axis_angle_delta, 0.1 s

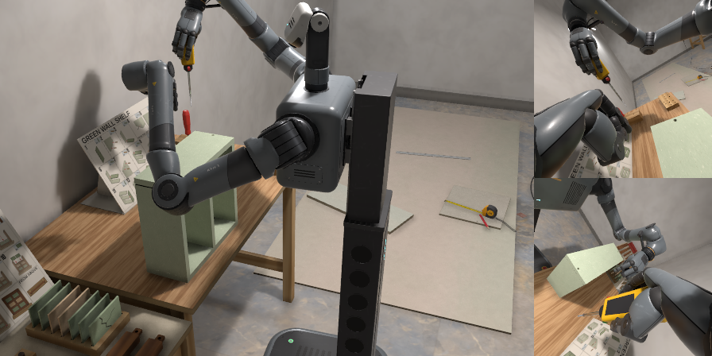R 518 -217 543, 27 0 -96, -12 99 -4, 39, tips 17 19 123, 26 71 125, 6 77 125, -14 63 120. L 496 -33 430, -6 -31 -95, -13 95 -30, 0, tips 23 -44 81, 23 -47 124, 6 -44 75, -13 -40 67. Base. Camera -254 1461 1092, 26 -84 -48, -96 -28 -1

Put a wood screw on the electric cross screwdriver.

right position: -2.1 2.1 1.4; rotation: 0.05 0.01 1.00 9.6; gripper: 2.4; thumb: 0.9 5.5 -2.8; index: -0.3 -3.7 -1.7; middle: 0.0 -2.2 -0.8; ring: 0.0 0.0 0.0
left position: 0.0 0.0 0.0; thumb: 0.0 -0.1 0.0; index: 0.0 0.0 0.0; middle: 0.0 0.0 0.0; ring: 0.0 0.0 0.0
base: 0.0 0.0 0.0
